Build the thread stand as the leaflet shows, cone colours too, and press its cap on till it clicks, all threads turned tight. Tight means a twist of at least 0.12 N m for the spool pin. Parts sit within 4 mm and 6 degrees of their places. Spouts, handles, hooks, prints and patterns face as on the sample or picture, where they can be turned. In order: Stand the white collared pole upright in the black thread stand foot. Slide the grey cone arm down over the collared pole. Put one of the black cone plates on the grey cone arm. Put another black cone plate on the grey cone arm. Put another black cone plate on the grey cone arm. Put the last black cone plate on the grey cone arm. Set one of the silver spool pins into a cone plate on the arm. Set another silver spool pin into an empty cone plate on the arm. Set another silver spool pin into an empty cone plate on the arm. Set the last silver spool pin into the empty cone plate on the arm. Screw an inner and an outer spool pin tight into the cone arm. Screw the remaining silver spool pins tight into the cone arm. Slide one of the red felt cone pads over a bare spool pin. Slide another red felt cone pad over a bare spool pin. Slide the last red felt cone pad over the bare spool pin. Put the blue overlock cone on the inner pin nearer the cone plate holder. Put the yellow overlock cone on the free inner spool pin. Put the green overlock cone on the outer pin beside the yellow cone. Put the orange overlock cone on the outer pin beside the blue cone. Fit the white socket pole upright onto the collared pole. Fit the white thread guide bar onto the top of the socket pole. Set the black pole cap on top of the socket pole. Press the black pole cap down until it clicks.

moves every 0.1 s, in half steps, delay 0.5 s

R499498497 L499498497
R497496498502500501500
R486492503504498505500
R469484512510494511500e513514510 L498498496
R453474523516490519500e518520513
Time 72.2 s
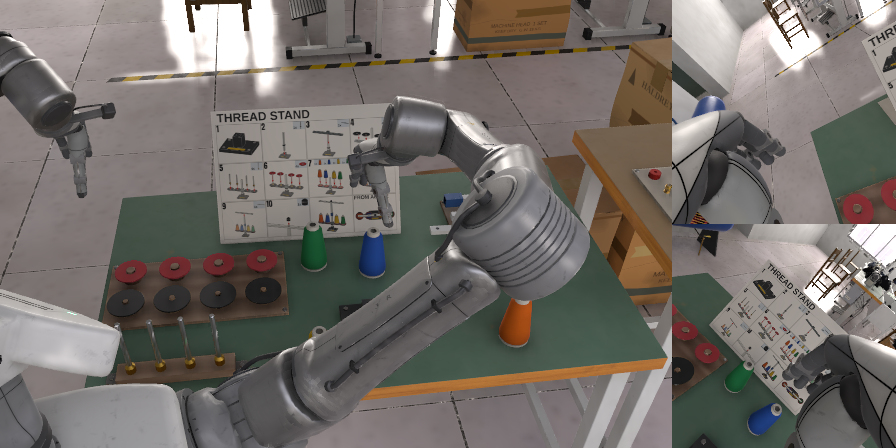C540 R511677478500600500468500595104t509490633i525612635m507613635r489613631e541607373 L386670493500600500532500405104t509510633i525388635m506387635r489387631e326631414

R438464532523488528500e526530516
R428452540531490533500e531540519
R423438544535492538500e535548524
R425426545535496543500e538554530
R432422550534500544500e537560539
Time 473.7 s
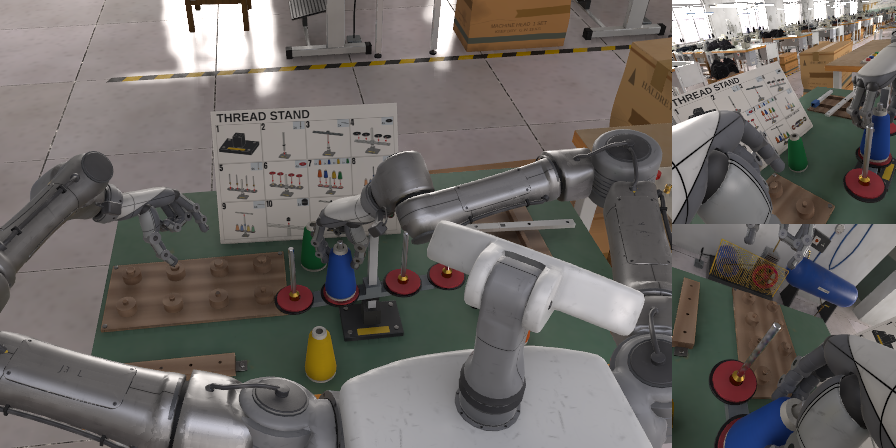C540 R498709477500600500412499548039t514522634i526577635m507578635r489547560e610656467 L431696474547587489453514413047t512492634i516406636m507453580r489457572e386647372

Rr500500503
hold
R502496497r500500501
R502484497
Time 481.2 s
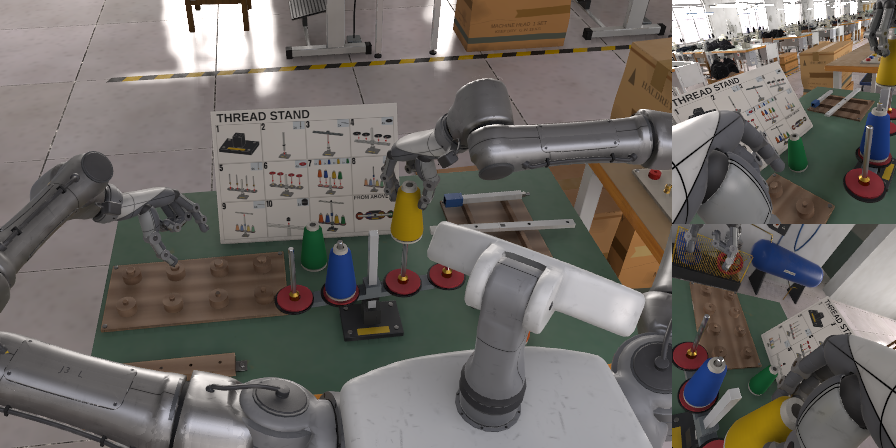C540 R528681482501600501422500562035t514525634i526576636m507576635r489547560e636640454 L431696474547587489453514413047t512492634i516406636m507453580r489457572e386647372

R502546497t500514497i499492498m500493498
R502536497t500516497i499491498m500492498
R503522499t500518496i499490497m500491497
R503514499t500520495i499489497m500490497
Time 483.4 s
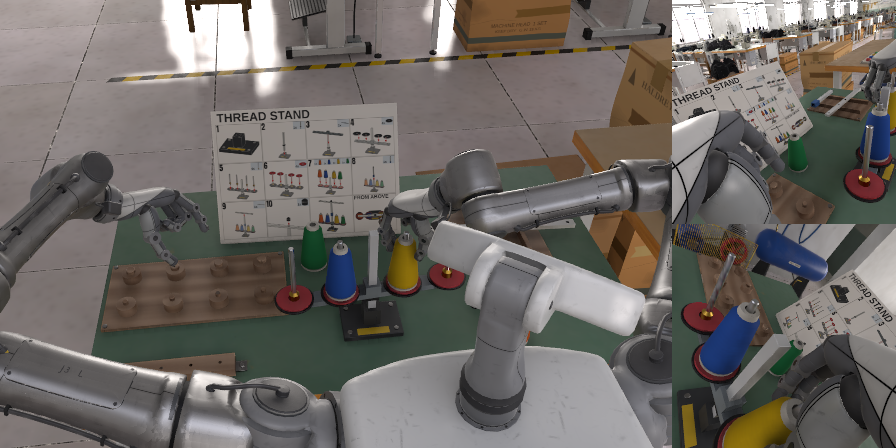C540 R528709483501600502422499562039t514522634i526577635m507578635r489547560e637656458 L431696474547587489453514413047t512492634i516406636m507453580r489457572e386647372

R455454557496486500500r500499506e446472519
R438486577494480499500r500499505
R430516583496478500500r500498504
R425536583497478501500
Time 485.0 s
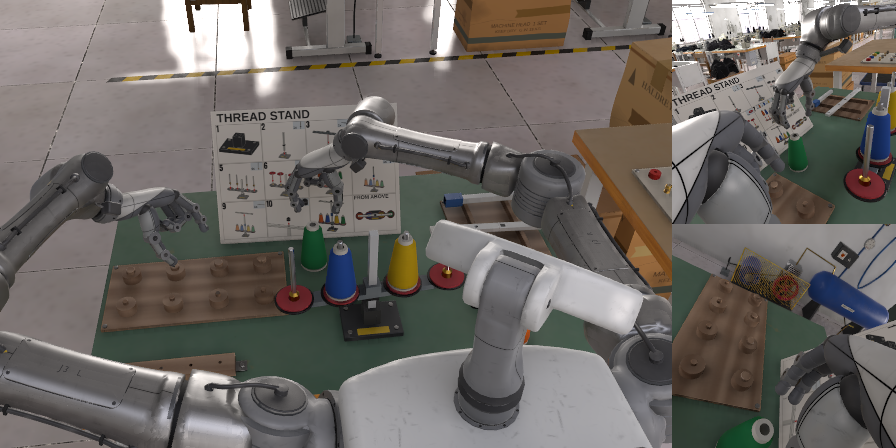C540 R484719524500600499403501524060t512513634i526589636m507588635r489543571e580668469 L430696474547587489453514413047t512492634i516406636m507453580r489457572e386646372

R502498497500498500500
R504498498
hold
hold
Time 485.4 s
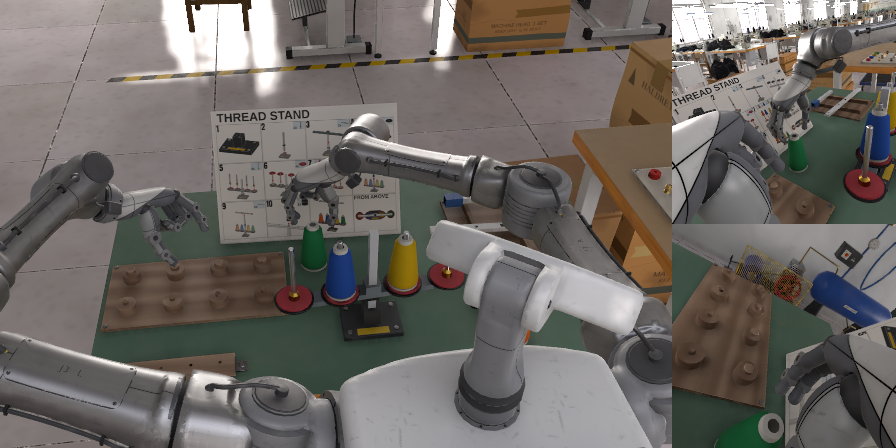C540 R483725525500600499403500524060t512513634i526589636m507588635r489543571e579671468 L431696474547587489453514413047t512492634i516406636m507453580r489457572e386647372

hold
R502512497t501503500i500497500m500497500
R502528497t500505500
R501536498502500501500t500501500i500499500m500499500
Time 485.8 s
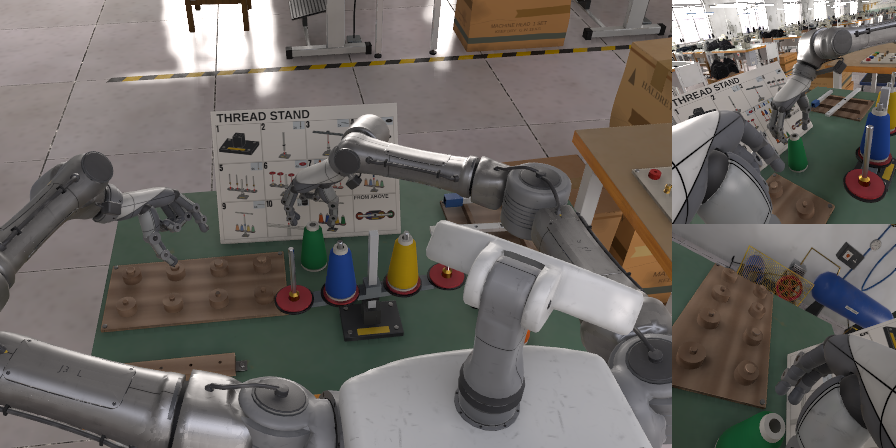C540 R483726525500600499403500523060t512513634i526589636m507588635r489543571e579672468 L431696474547587489453514413047t512492634i516406636m507453580r489457572e386647372

R501534498t500502500i500499500m500499500
R502528497t500500499
R502518497t500501500
R502508497
R502502497
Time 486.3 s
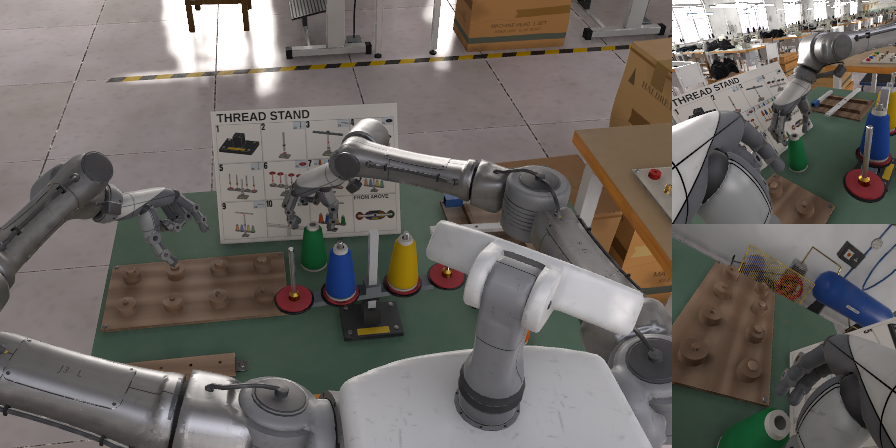C540 R483730525500600499403500523054t513516634i526586636m507586635r489543571e579675468 L431696474547587489453514413047t512492634i516406636m507453580r489457572e386647372

hold
hold
Rt500502500i500498500m500498500
Rt501505500i500495500m500495500
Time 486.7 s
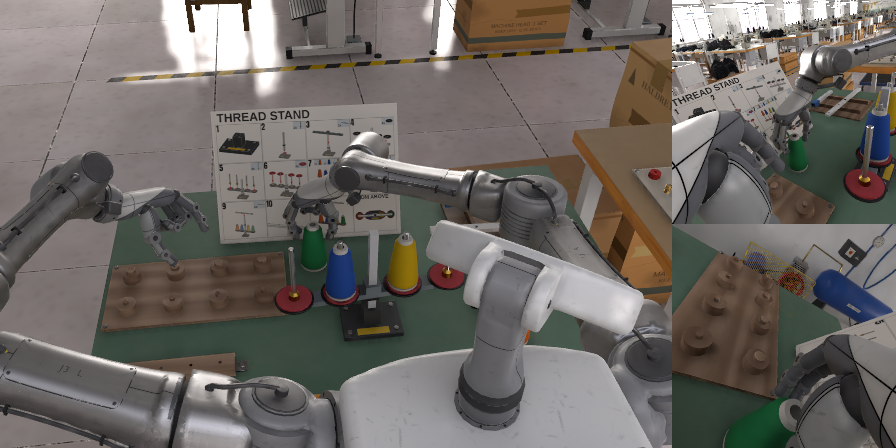C540 R483736525500600500403500523053t513516634i526586636m507585635r489543571e579678468 L431696474547587489453514413047t512492634i516406636m507453580r489457572e386647372

Ri500495500m500495500
Rt501505500i500495500m500495500
Rt501504500i500494500m500495500
Rt501504500i500494500m500495500
Rt500501500i500494500m500495500
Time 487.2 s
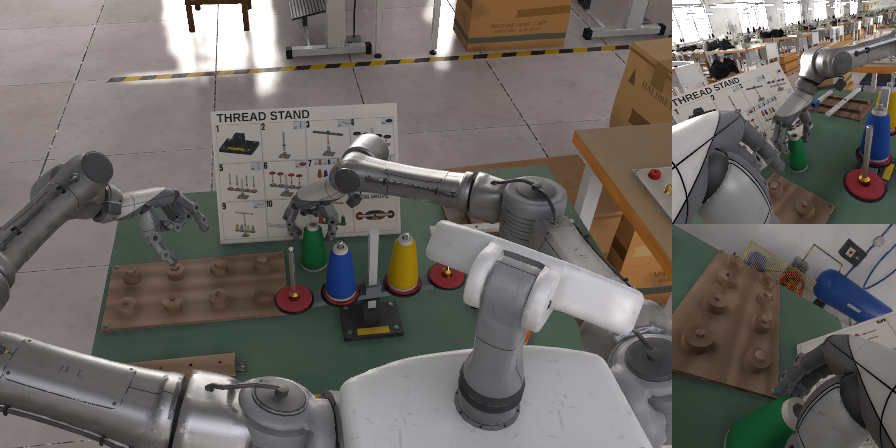C540 R483736525500600500403500523049t513518634i526584636m507583635r489543571e579678468 L431696474547587489453514413047t512492634i516406636m507453580r489457572e386647372

Rt500503499i499498499m500498499
Rt501512498i499496499m500496498r500500498
Rt502520495i499493498m499493497r500500497
R503494499t502521495i499491498m499491497r500500497
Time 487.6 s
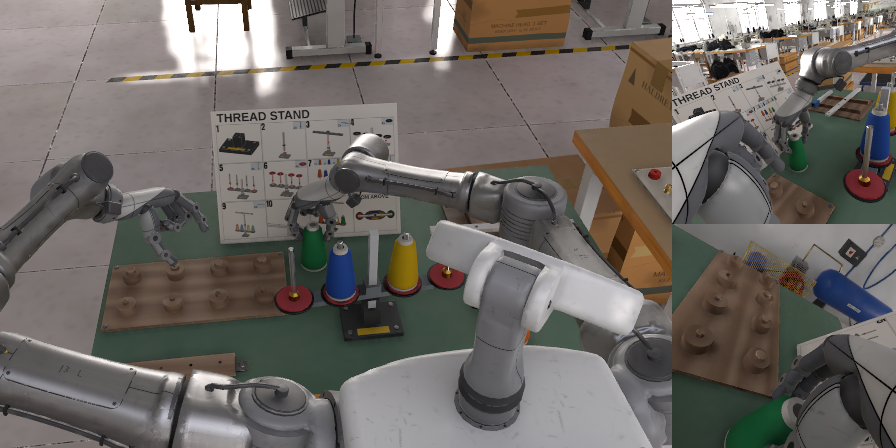C540 R483736525500600500403500523038t514523634i526577636m507577636r489543571e579678468 L431696474547587489453514413047t512492634i516406636m507453580r489457572e386647372

R504474498t502520495i499489498m500490497r500500497
R510450492t501519496r500500497e507468504
R528428482t501519495m500490497r500500497
R549414469501498498500t501520495r500501497
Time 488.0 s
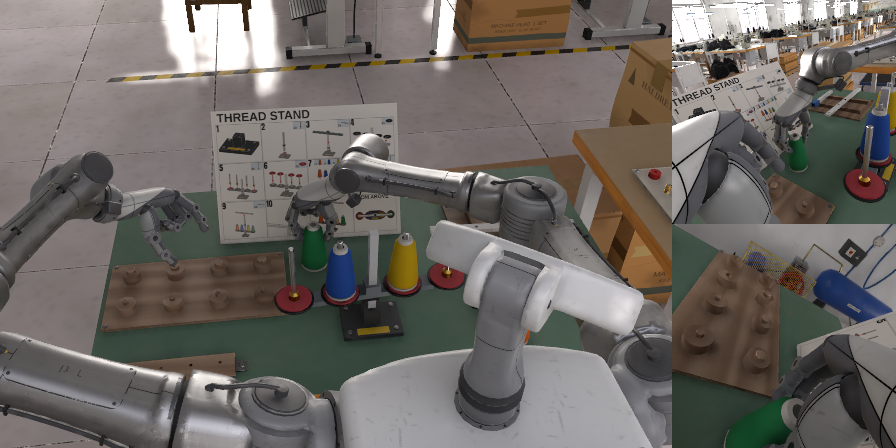C540 R483736525500600500403500523036t514524634i526576635m507576635r489543569e579678468 L431696474547587489453514413047t512492634i516406636m507453580r489457572e386647372

R566412461501496498500t501520495r500501497
R575416455500496500500t501520495r500501497
R579422452t501520495
R581424453498496499500t501520495r500501498e583456488
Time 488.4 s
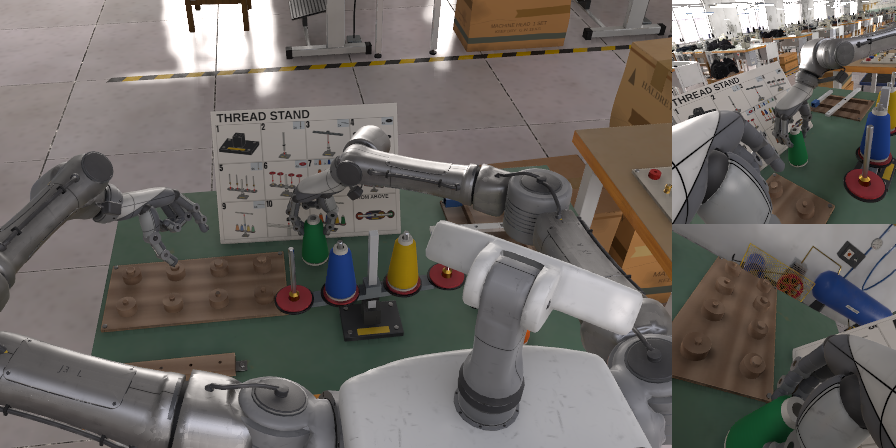C540 R486727523500600500403500523035t514524634i526575636m507576635r489543565e583672469 L430696474547587489453514413047t512492634i516406636m507453580r489457572e386647372

R583422453t501520495e582454482
R583424453497496501500t501520495r500502499e580458477
R583426453497496501500t501520495
R583426453t501520495
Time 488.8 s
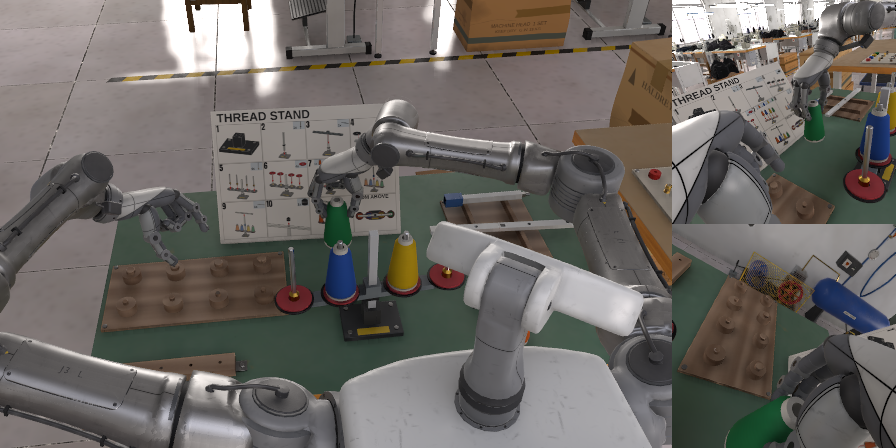C540 R500710515500600502402500521035t514525634i526575636m507576635r489545562e603662469 L431696474547587489453514413047t512492634i516406636m507453580r489457572e386647372

R583428453498498499500t501520495
R584430451498496499500t501520495
R583434450t501520495
R581440449t501520495e565472456
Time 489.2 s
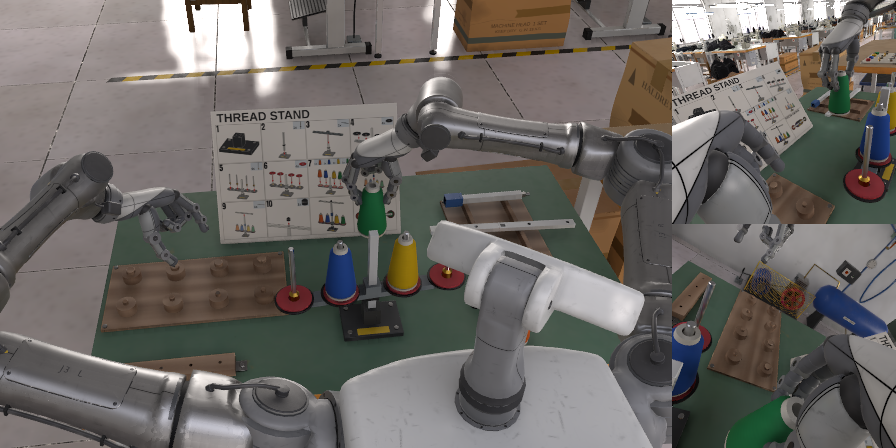C540 R518694505500600502402499519035t514525634i526575636m507576635r489547560e622652463 L431696474547587489453514413047t512492634i516406636m507453580r489457572e386647372

R576456453498498499500t501520495e561476455
R565472460t501520495
R545498473t501520495
R524518484t501520495
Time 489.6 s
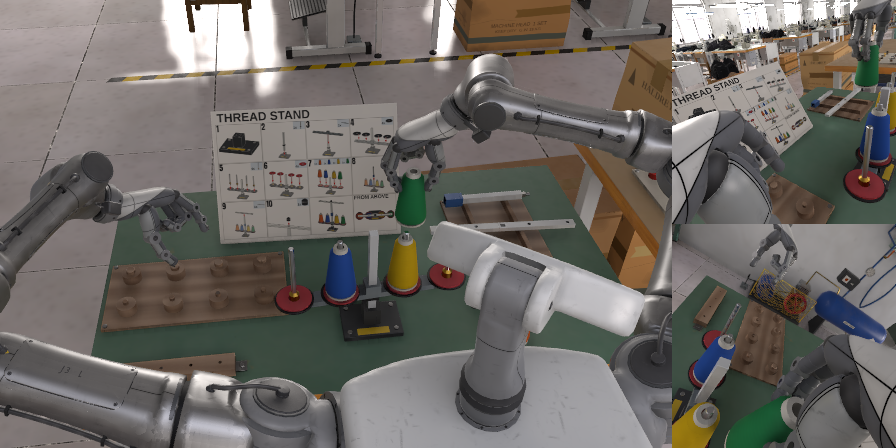C540 R535679495500600502401499517035t514525634i526575636m507576635r489547560e639646455 L431696474547587489453514413047t512492634i516406636m507453580r489457572e386647372

R511518493t501520495
Rt501520495
Rt501520495
Rt501520495
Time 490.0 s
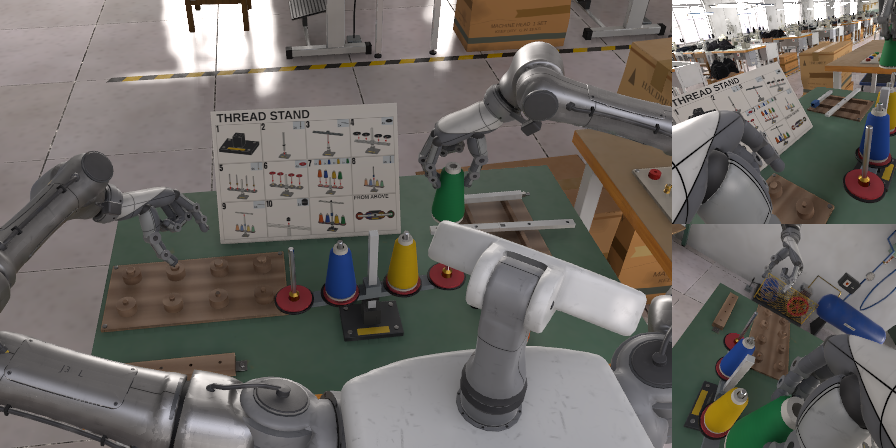C540 R548674486500600502401499516035t514525634i526575636m507576635r489547560e650642446 L431696474547587489453514413047t512492634i516406636m507453580r489457572e386647372

Rt501520495
Rt500520495
R503502499t500520495
R502516501499500502500t500520495
R502534504498500503500t500520495
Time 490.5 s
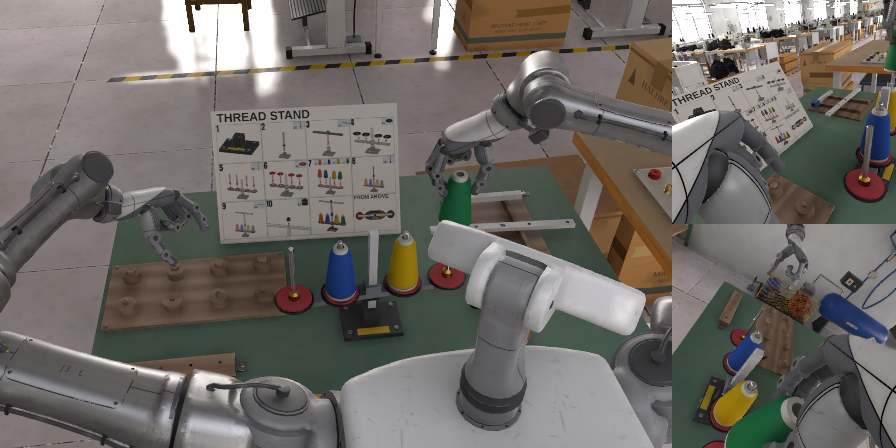C540 R550676486500600501401500516035t514525634i526575636m507576635r489547560e652644445 L431696474547587489453514413047t512492634i516406636m507453580r489457572e386647372

R502554504t500520495
R503566502t500520495
R503574499t500520495e504532505
R502574497t500520495e505530503
R502566497t500520495
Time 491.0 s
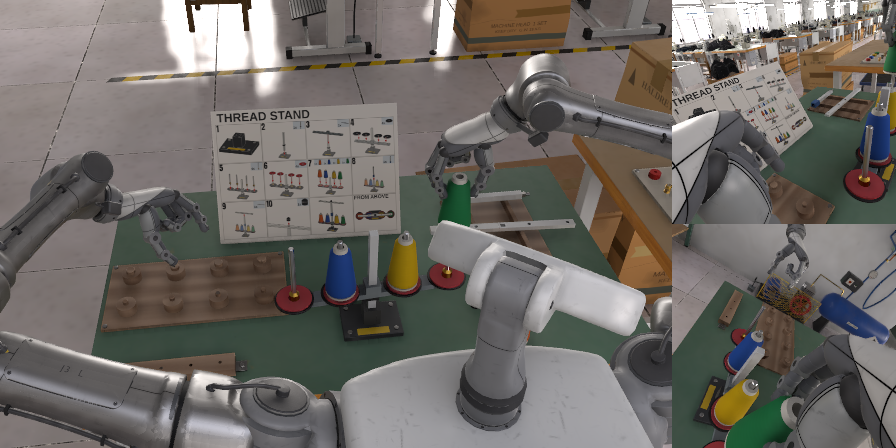C540 R549680486499600500401499516035t514525634i526575636m507576635r489547560e652646446 L431696474547587489453514413047t512492634i516406636m507453580r489457572e386647372

R501556498t500520495
R501546498t500520495
R502534497t500520495
R503520492t500520495
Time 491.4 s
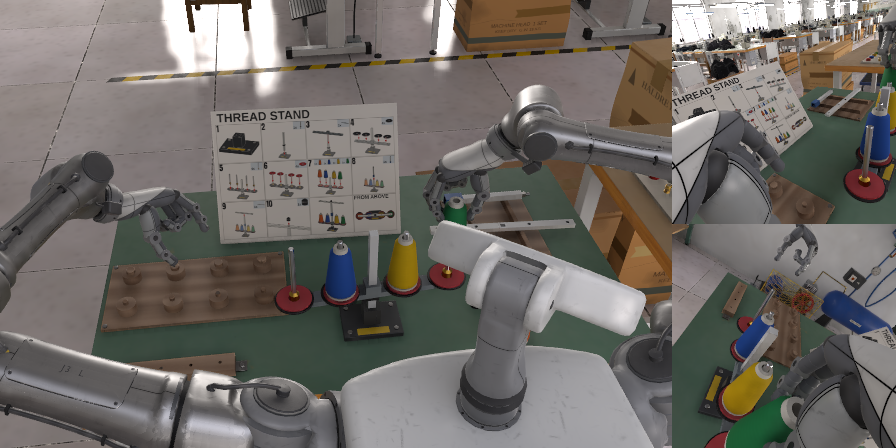C540 R550696487499600500401499516035t514525634i526575636m507576635r489547560e654652446 L431696474547587489453514413047t512492634i516406636m507453580r489457572e386647372

R504510486t500520495
R503506483t500520495
R503504483t500520495
R503504492t500520495
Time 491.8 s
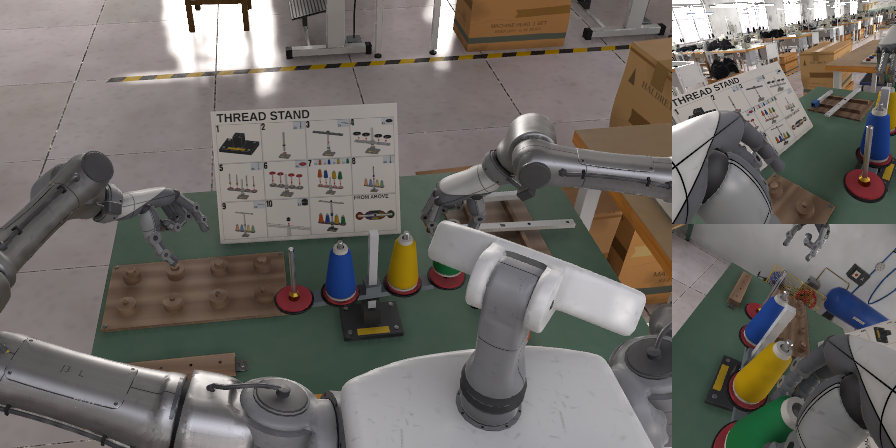C540 R550706487499600500401499516035t514525634i526575636m507576635r489547560e655658447 L431696474547587489453514413047t512492634i516406636m507453580r489457572e386647372

R501504498t500520495
R502502501t500520495
R503502499t500520495
R501500498t500520495
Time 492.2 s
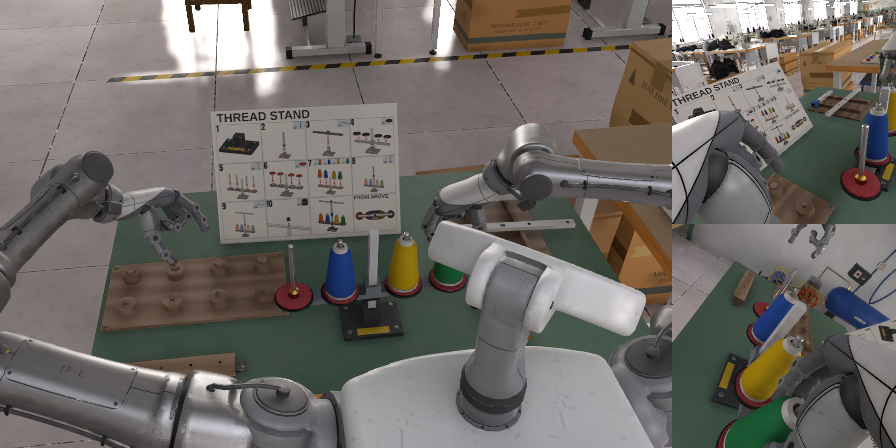C540 R550708484499600500401499516035t514524634i526575636m507576635r489547560e656659446 L431696474547587489453514413047t512492634i516406636m507453580r489457572e386647372

Rt500520495
Rt500520495
Rt500520495
Rt500520495
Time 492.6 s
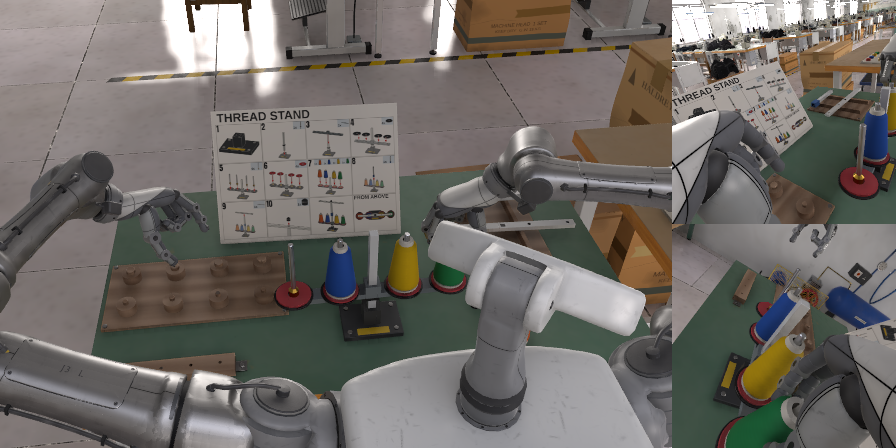C540 R550709484499600500401499516035t514525634i526575636m507576635r489547560e656659446 L431696474547587489453514413047t512492634i516406636m507453580r489457572e386647372

Rt500520495
Rt500515497i499492498m500493498
Rt500505499i500497499m500498499
Rt500499500i500501500m500501500
hold
R501496498i500501500m500501500
R501486498t500499500i500501500m500501500
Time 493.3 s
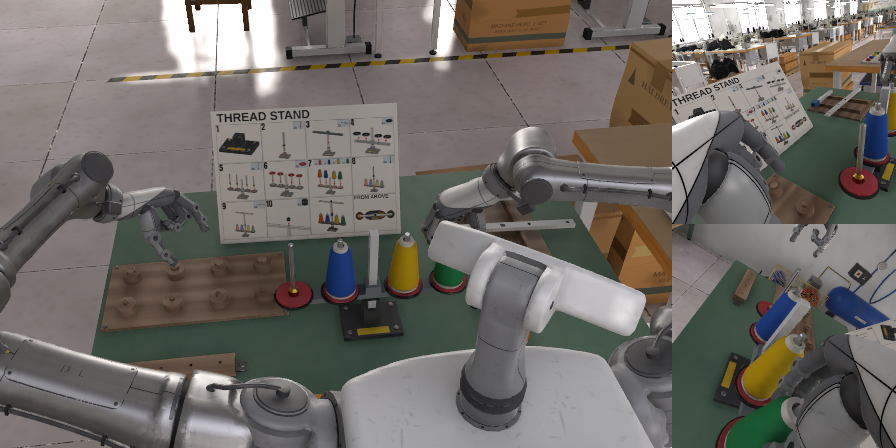C540 R550709484499600500401499516035t514524634i526575636m507576635r489547560e656659446 L431696474547587489453514413047t512492634i516406636m507453580r489457572e386647372

R504472498t500497500i500503500m500503500
R504462498t499494500i500508500m500506500r500499503
R504456498t499492500i499510500m500509500r500499505
R508438491500498500500t499493500i499508500m500508500r500499506e499470494
R519430481497494501500r500499506e507462485
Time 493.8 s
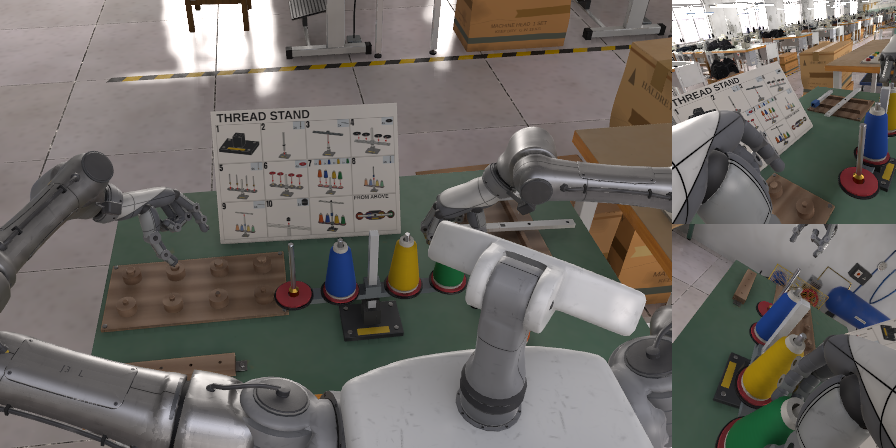C540 R550709484499600500401499516039t514522634i526577636m507578635r489547560e656659446 L431696474547587489453514413047t512492634i516406636m507453580r489457572e386647372

R545470462497486501500r500499505
R568520450497480501500r500498504
R588556460497478501500
R596568474497480501500
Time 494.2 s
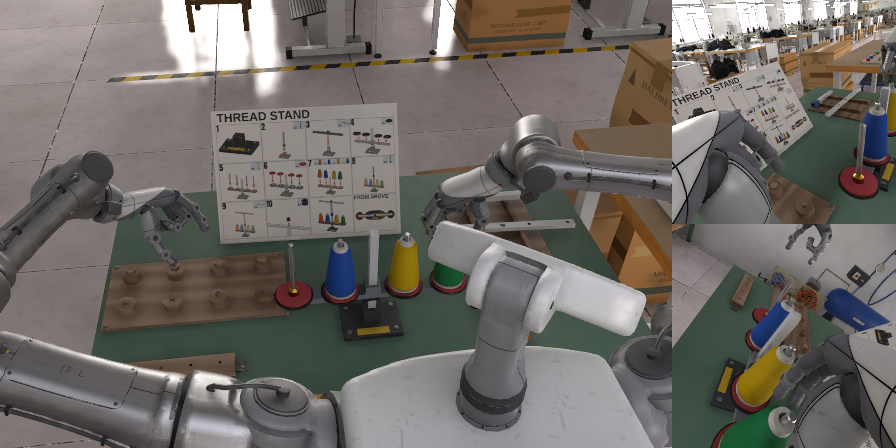C540 R550700484499600500401499516054t513516634i526586636m507586635r489546564e656654445 L431696474547587489453514413047t512492634i516406636m507453580r489457572e386647372

R594572478498482499500
R585572473502482497500
R562572475502486497500
R539570482502492497500e514514481
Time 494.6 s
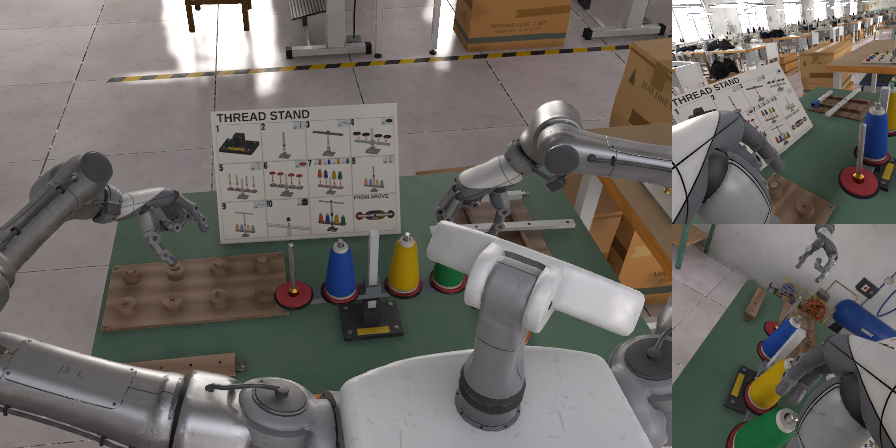C540 R561697476498600499400498505059t512513634i525588636m507589635r489544570e666653435 L431696474547587489453514413047t512492634i516406636m507453580r489457572e386647372

R518560490
R505544496
R500524500
R501508498
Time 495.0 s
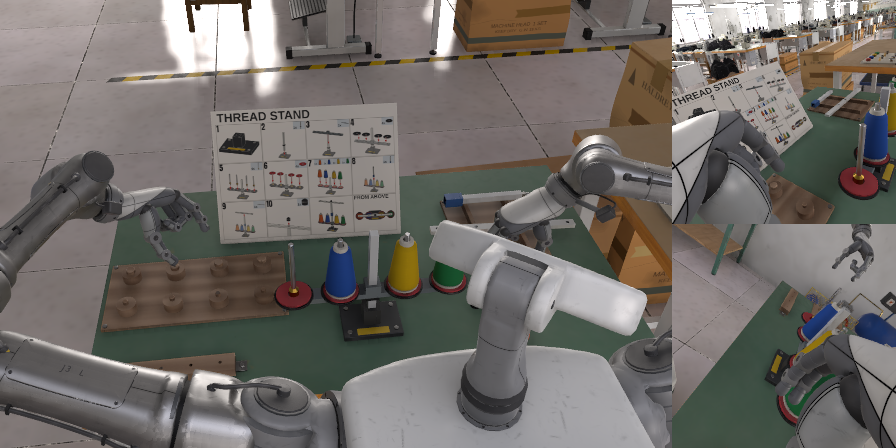C540 R580713471499600500400499491059t512513634i525588636m507589635r489543571e675658424 L431696474547587489453514413047t512492634i516406636m507453580r489457572e386647372

R501500498500498500500
hold
R501498498500500500500
hold
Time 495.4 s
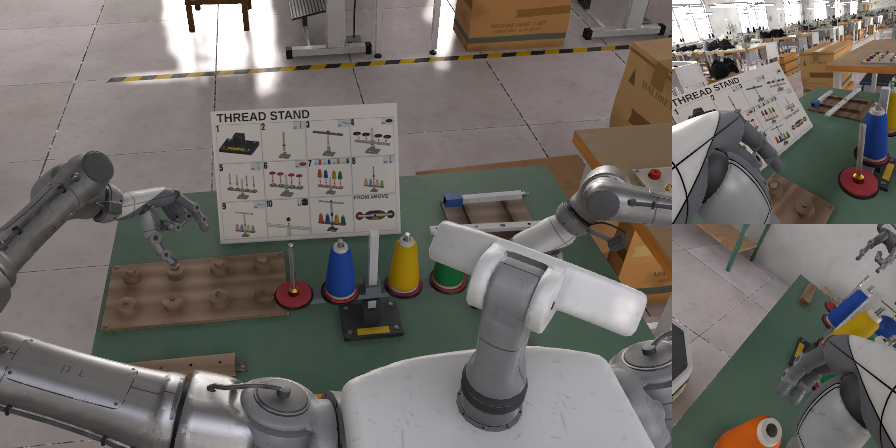C540 R583725470500600500401500489059t512513634i525588636m507589635r489543571e676661423 L431696474547587489453514413047t512492634i516406636m507453580r489457572e386647372

R501500498t500502500i500499500m500498500
R501514498t500503500m500499500
R501528498t501509499i500496499m500496499r500500499
R500536500t500502500i500498500m500498500r500500501
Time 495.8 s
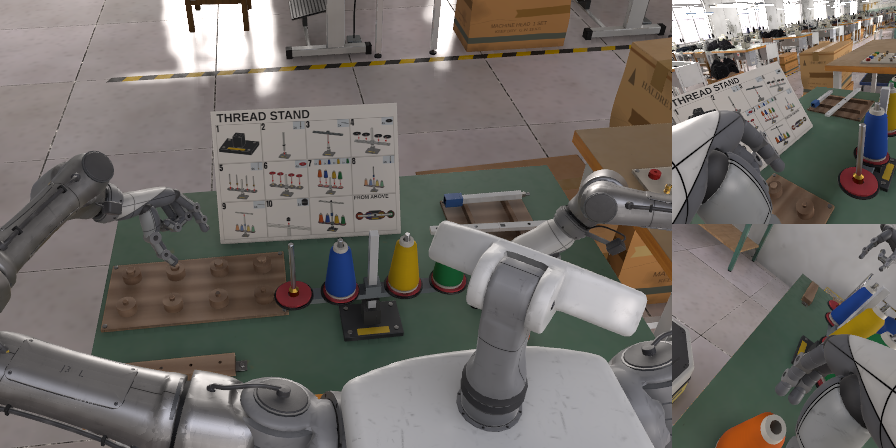C540 R583725470500600500401500488059t512513634i525588636m507589635r489543571e676661423 L431696474547587489453514413047t512492634i516406636m507453580r489457572e386647372

R500536500t500506500i500496500m500496500r500500499
R501530498t500497500i500500501m500500501r500500501
R502520497i500501500m500501500
R499510497
hold
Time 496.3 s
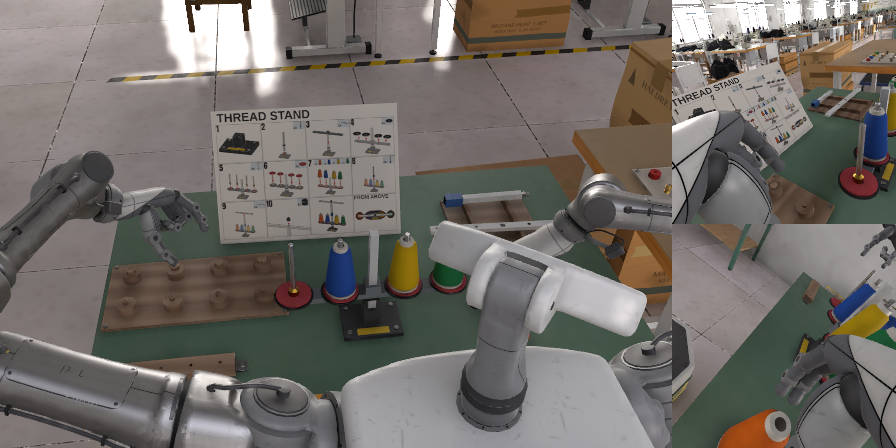C540 R583730470500600500401500488051t513518634i525586635m507586635r489543570e675663424 L431696474547587489453514413047t512492634i516406636m507453580r489457572e386647372

hold
R501498498
Rt500502500i500498500m500498500
Rt501505500i500495500m500495500
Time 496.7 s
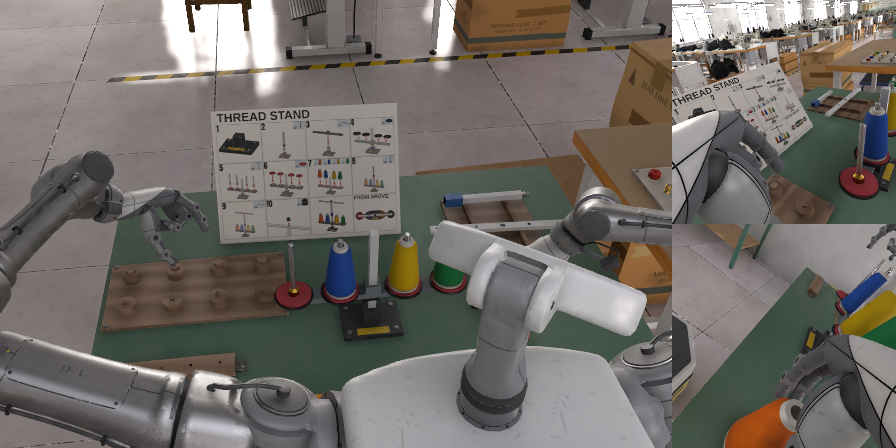C540 R583736470500600500401500489052t513517634i525585636m507585635r489543571e675666424 L431696474547587489453514413047t512492634i516406636m507453580r489457572e386647372

Ri500495500
Rt501504500i500495500m500495500
Rt500503500i500495500m500495500
Rt500503500i500495500m500495500
Rt500503500i500495500m500495500
Rt500503500i500495500m500501500
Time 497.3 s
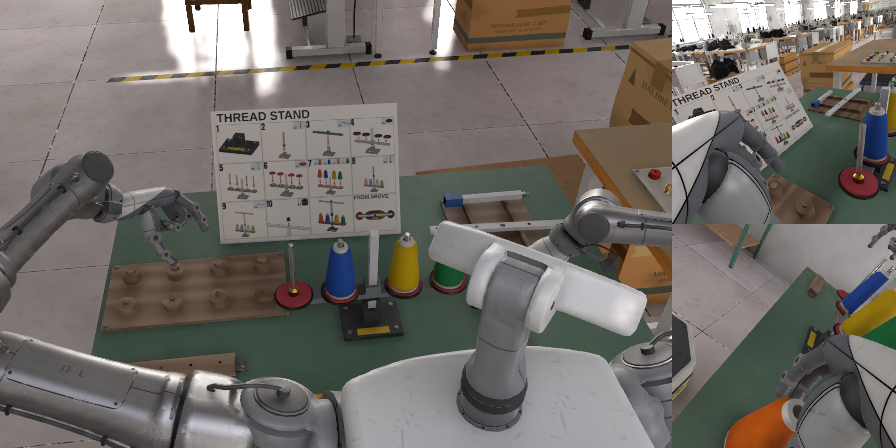C540 R583736470500600500401500488047t513519634i525583636m507583635r489543571e675666424 L431696474547587489453514413047t512492634i516406636m507453580r489457572e386647372

Rt500499500i500494500m500501500
Rt500503499i500498499m500497499
Rt501511498i499495498m500493498r500500497
Rt501513498
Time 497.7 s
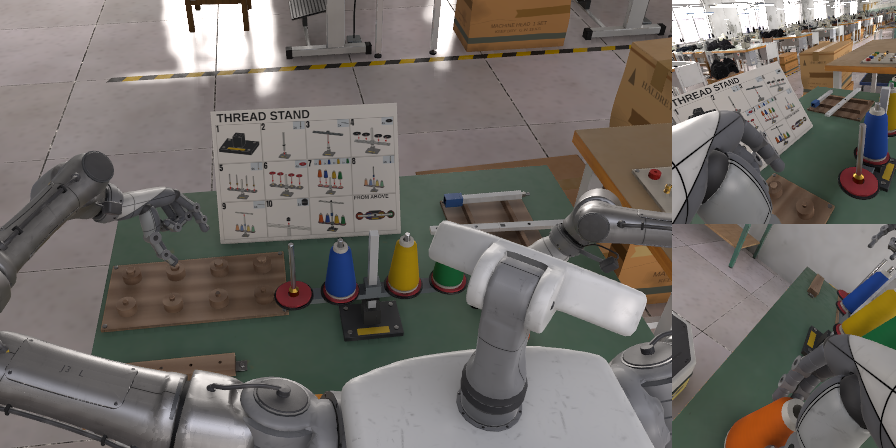C540 R583736470500600500401500488038t514522634i525577636m507577635r489543571e675666424 L431696474547587489453514413047t512492634i516406636m507453580r489457572e386647372

R501494498t501511499i499496499m500496499r500500497
R497474498t501512498i499495499m500495499r500500497
R489450498498502499500t501514498i499494499m499494499r500500497
R464430497497504498500t501514497m499493498r500500497e485474521
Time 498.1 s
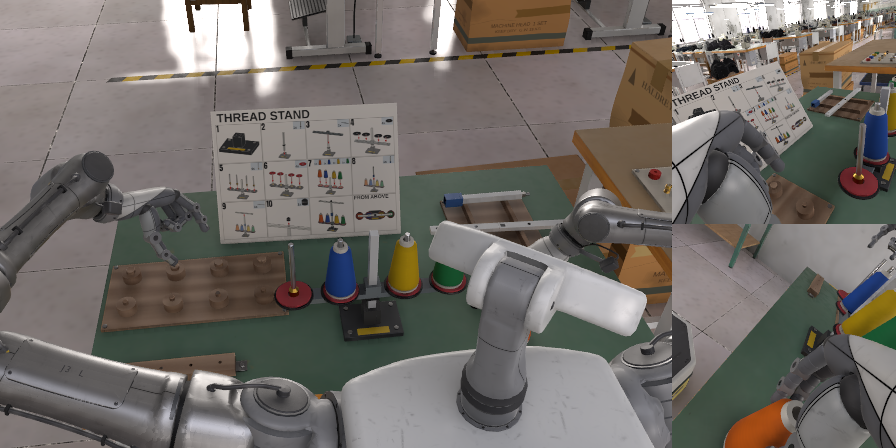C540 R583736470500600500401500488037t514521634i526574635m507576635r489543571e675666424 L431696474547587489453514413047t512492634i516406636m507453580r489457572e386647372

R438418497497504498500t501516497i499491499m500491498r500500497e467474543
R419416494495504497500t501517496i499490498m500490497r500501497
R413422493494506499500t501519495i499489497r500501497
R410428494494506499500t501520495
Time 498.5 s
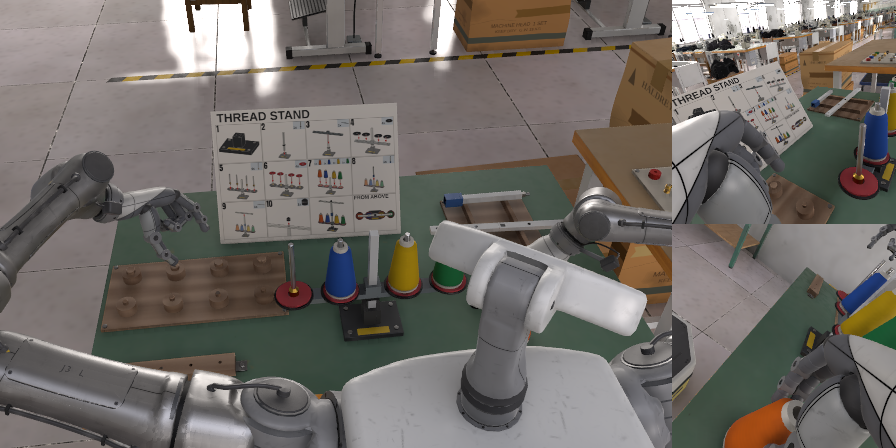C540 R582732470500600500401500489035t514523634i525574635m507576635r489543567e675664425 L431696474547587489453514413047t512492634i516406636m507453580r489457572e386647372

R408430493496506500500t501520495r500501498
R405432493496506500500t501520495e432472561
R402432491497506501500t501520495r500501499
R400432490497506501500t501520495r499502499
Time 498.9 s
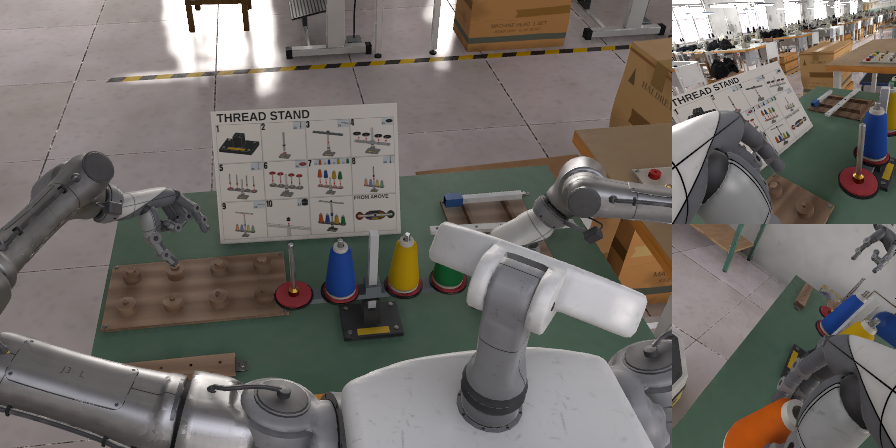C540 R568715469502600496400502492034t514524634i526574636m507575635r489544563e667659435 L431696474547587489453514413047t512492634i516406636m507453580r489457572e386647372

R400434490499506502500t501520495m500490496
R399436492502506501500t501520495
R399440492503506502500t501520496e411462537
R397442495505506503500t501520496e408460530
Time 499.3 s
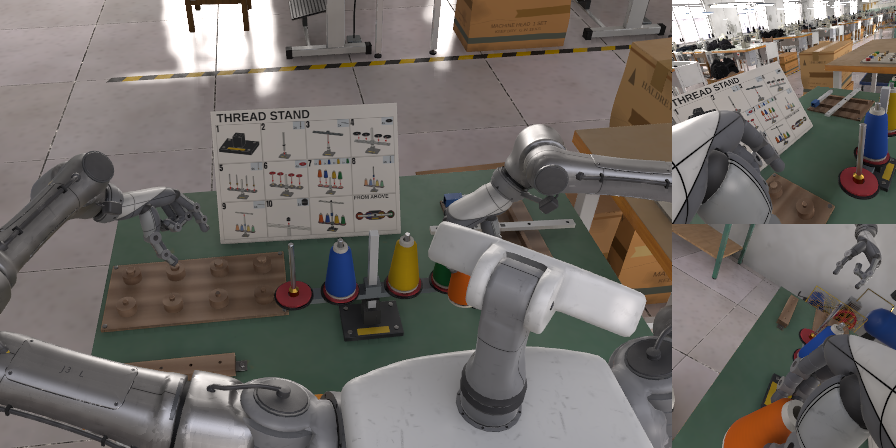C540 R548700468503600492400503496034t514524634i526574635m507575635r489545561e652653448 L431696474547588489453514413047t512492634i516406636m507453580r489457572e386647372

R395446499507506504500t501520495e404464526
R395450506507508504500t501521495i499491498e402468522
R394456512507510504500t501521495e399470515
R395462518508510503500t501521495e398474510
